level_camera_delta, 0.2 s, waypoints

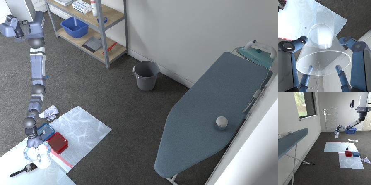R -671 1380 652, 3 92 -39, 49 -35 -80, 115, tips 0 -70 146, 62 -2 146, 0 61 146, -63 -2 146. Base. Camera 1994, 0 76 65, 100 1 0

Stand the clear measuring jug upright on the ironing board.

R500480500500500500486t501545494i445487482m495455490r553499486 B500500500
